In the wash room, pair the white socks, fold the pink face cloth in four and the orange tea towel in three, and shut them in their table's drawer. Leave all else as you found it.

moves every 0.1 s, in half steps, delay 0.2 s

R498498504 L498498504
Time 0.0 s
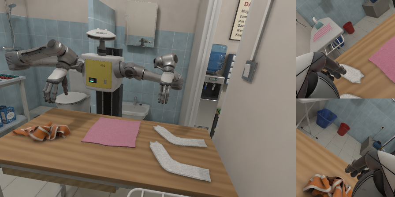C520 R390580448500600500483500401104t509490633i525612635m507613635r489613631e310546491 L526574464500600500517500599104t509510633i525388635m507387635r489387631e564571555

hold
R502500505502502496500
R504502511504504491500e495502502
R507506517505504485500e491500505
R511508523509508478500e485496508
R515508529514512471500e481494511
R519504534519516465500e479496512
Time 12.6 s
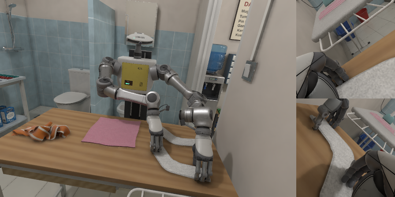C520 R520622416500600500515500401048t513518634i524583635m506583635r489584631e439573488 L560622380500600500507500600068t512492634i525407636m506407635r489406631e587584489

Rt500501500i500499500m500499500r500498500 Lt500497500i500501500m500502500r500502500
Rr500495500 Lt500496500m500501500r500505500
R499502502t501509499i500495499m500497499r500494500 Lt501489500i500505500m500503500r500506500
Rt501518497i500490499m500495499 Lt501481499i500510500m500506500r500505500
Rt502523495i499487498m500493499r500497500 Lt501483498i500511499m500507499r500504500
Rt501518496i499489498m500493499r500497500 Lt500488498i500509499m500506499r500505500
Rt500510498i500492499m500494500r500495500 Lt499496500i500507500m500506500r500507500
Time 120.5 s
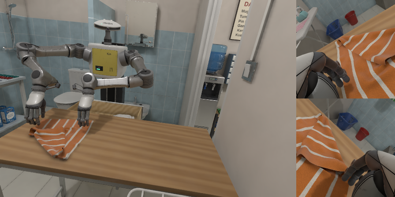C520 R363617441500600501513501401056t513515634i525587636m506587635r489588632e299539528 L419617447500600501487499599057t513486634i525412636m506413635r489411631e501559502

R503518495 L503518495
R500506500498500499500 L503504499
L502502501498500499500
Rt500502500i500498500m500498500r500498500 Lt500498500i500502500m500501500r500502500
Rt500504500m500499500r500495500 Lt500495500r500505500
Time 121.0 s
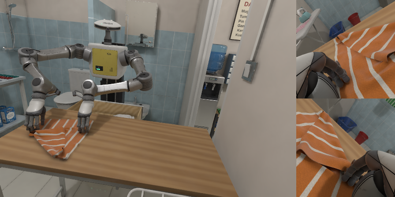C520 R363622439500600499513499401056t513515634i525587636m506587635r489588632e301544527 L420622445500600499487501599058t513486634i525412636m506413635r489411631e500561503

Rt501513498i500493499m500496499r500494500 Lt501486498i499507499m500503499r500506500
Rt502522496i499489498m500494499r500495500 Lt502477496i499512498m500506499r500505500
Rt502524495i499487498m500492499r500496500 Lt502476495i499513498m500507499r500504500
Rt501517496i499489498m500492499r500494500 L502502501t501483497i499511499m500508500r500505500
Rt499505500i500494500r500493500 Lt499495500i500505500m500506500r500507500
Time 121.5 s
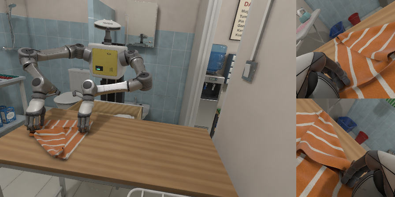C520 R363622439500600499513499401028t516534631i524576634m506580634r489581632e301544527 L420622445501600499487502599030t516467631i524423634m506418634r489418631e500561503

Rt498497502i501499501m500496501r500493500 Lt498503502r500507500
Rt498493503r500494500 Lt498506503m500503501r500507500
Rt498494502r500497500 Lt498505502i500500501r500504500
Rt498492502i500504501m500502501r500502500 Lt498507501i500497501m500499501r500499500
Rt498489502i500506501m500504501r500506500 Lt498511501i501494501m500496500r500493500
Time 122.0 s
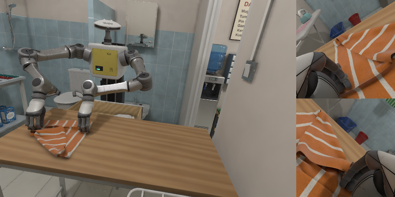C520 R363622439500600498513498401021t516535632i525571634m506574635r489572632e301544527 L420622445500600498487502599022t516465633i524428634m506425635r489428631e500561503

Rt498489502i500507501m500505501r500507500 Lt498512502i501493501m500495501r500492500
Rt498489501m500504500 Lt498511502i501494501
Rt498491501m500503500 Lt498510501i500495500
Rt499491501 Lt498509501i500498500
Rt499493500m500502500 Lt499509500m500499500
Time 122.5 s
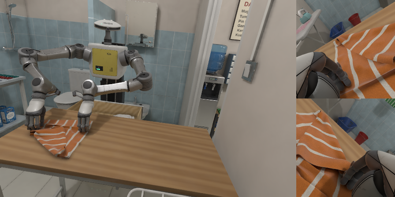C520 R363622439500600498513498401037t514525634i525578636m506579635r489579632e301544527 L420622445500600498487502599038t514475634i525420636m506421635r489420631e500561503

Rt499500500i500499500m500501500r500497499 Lt500501500i500501500m500501500r500503500
Rt501510498i500495499m500497499r500494499 Lt501492499i500504499m500502499r500506500
Rt502519497i499491498m500494499 Lt502482497i499508499m500505499
Rt502525494i499487497m500493498r500497500 Lt502475494i499512498m500506498
Rt501519495m500494499r500498500 Lt502480495i499510498m500506499r500502500
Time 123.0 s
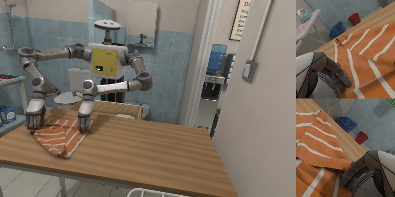C520 R363622439500600499513499401029t515530633i524574635m506577635r489574631e301544527 L420622445500600499487501599033t515472633i525423635m506423635r489425631e500561503

Rt500512496i500492498m500494499r500497500 Lt500487496i499509498m500506499r500503500
Rt499503500i500497500r500496500 Lt499495499m500505500r500504500
Rt498497502i500500501m500498500r500496500 Lt498502502i500501501m500502501r500504500
Rt498499501i500499500m500498500r500496500 Lt498499501i500502500m500503500r500504500
Rt498498502i500499501m500498501r500496500 Lt498500501r500504500
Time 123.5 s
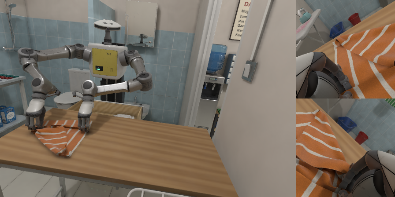C520 R363622439500600498513498401003t518547629i524564633m506569633r489569631e301544527 L420622445501600498487502599003t519453629i523435633m506432633r489430631e500561503

Rt499505499i500496499m500497500 Lt499493498i500505499m500504500r500504500
Rt500508497i500494498m500496499r500498500 Lt499494498m500504500r500503500
Rt500510496i499493498m500495499r500497500 Lt499493497i500505499m500504500r500503500
Rt500509496 Lt500492497i500506498m500504499
Rt500509497 Lt500491497r500502500
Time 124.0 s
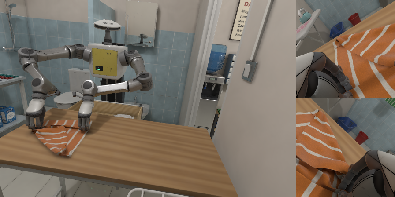C520 R363622439500600498513498401000t518547630i524562633m506565633r489565631e301544527 L420622445501600498487502599000t519452630i524437633m506436633r489435631e500561503

R500496500t500510496i499492498m500498500r500498500 L501496503t500491497i499506499r500502500
R500494500t500511496m500498500 Lt500491497i499507499m500503500
R501494503t500511495i499491497m500497499r500498500 L500496500t500491497i499508498r500502500
R501494503t500512495r500498500 L500494500t500490496i499509497m500504499r500502500
Rt500512495m500497499e508492493 Lt500489495i499509497m500504499r500503500
R501496503t500512496i499490497 L501496503t500489495
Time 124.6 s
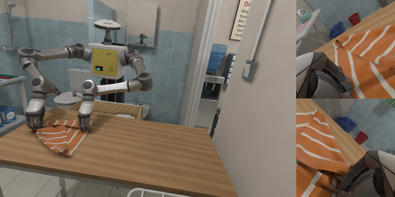C520 R363622439500600498513498401000t518547631i524562634m506562633r489561631e301544527 L420622445501600498487502599000t519451631i524437634m506438634r489438631e500561503

R501496503t500512495 Lt500489495
R501488503t500513495r500499500 L501488503t500488495
R499470502t501513494i499489496m500497499 L501470503t500488495i499510497m500504499
R499446502t501513494r500499500 L501444503t500488495
R501422503t501513494r500499500 L501420503t500488495r500501500e503458490
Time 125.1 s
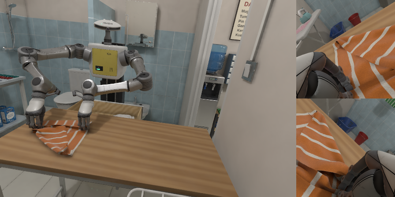C520 R363620439500600498513498401000t518548631i524562635m506562633r489560631e300541527 L420620445501600498487502599000t519451631i525437634m507440634r489441631e500560502

R503428504t501513494 L501428503t501487495i498510496e503456490
R501460503t501513495 L499462502t501487495m499504498
Rt501513495 Lt501487494r500501500
Rt501513494 L500500500t501487494i498511496m500505498
Rt501513494m500496499r500499500 Lt501487494
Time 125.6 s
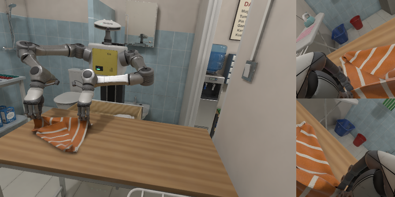C520 R363606439500600498513498401000t518548631i525562635m507561633r489559631e299533528 L420606445500600498487502599000t519451631i525437635m506440634r489442631e501552501

Rt501513494i498488496 Lt501487494
Rt501514494 Lt501487494
R503498504t501514495 Lt501487494
Rt501515494 L501498503t501487494
Rt501515494r500499500 Lt501487494
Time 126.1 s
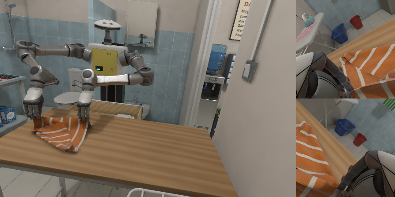C520 R363606439500600498513498401000t518548632i524561635m507561634r489558631e299533528 L420606445501600498487502599000t519451631i525438635m507441634r489442631e501552501

Rt501515493i498487495m499496498 Lt501487494
Rt501515493 Lt501487494
R500490504500502500500t501515493 L502492501500502500500t501487494
R499456515500512500500t501515493 L504456491500512500500t501487494
R499418529502524501500t501515493e495450506 L505418485502524501500t501487494
R500402542502530501500t501515494e493438510 L506400492502530501500t501487494
